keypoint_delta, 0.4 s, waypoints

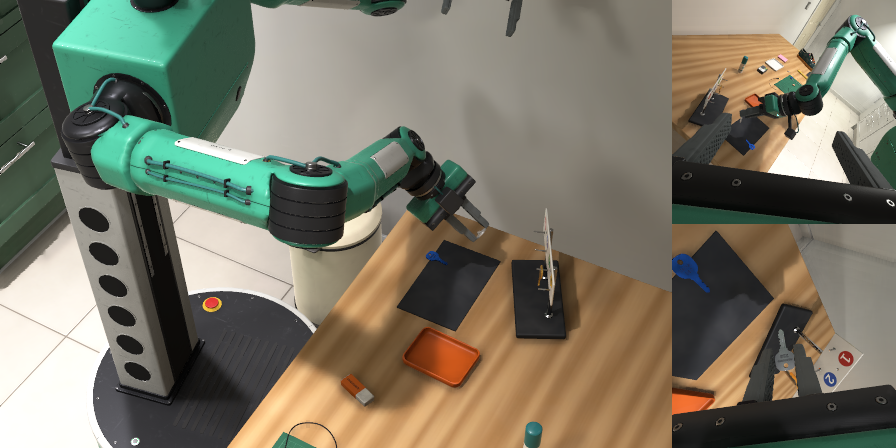R 173 1359 1327, 63 77 -10, 69 -50 53, 21. L 193 1106 1591, -22 30 -93, -93 -36 10, 110. Camera 1473, -4 71 70, 100 5 0

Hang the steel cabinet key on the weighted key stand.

R517508498529479502502496519 L500500499500500501500499501
